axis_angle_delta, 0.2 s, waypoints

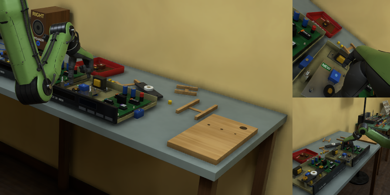R 447 -256 71, 1 -4 -100, 95 -32 3, 54, tips 15 0 125, 15 94 126, 6 43 74, -10 40 66. Base. Camera -1126 -934 682, 90 24 -37, 29 -95 8

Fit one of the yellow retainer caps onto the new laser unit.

position: 1.1 -0.3 1.5; rotation: 1.00 -0.03 0.04 0.8; gripper: 3.9; thumb: 0.0 1.1 0.0; index: 0.0 -1.0 0.0; middle: 0.0 0.0 0.0; ring: 0.0 0.0 -0.1
base: 0.0 0.0 0.0
